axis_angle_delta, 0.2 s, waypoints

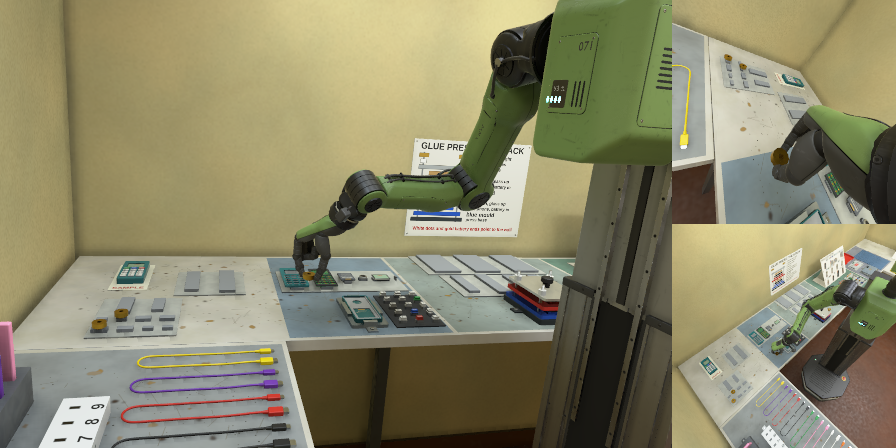R 381 -385 120, 1 -1 -100, 65 -76 2, 12, tips 15 28 124, 15 65 125, 7 45 65, -10 42 57. Base. Camera 696 600 478, -34 -91 -23, -94 33 7

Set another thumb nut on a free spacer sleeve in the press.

position: -0.2 0.0 0.1; rotation: -0.27 -0.96 -0.04 0.1; gripper: 0.0; thumb: 0.0 0.7 -0.2; index: 0.1 -0.7 -0.1; middle: 0.0 0.0 0.0; ring: 0.0 0.0 0.0
base: -5.8 0.1 -2.7
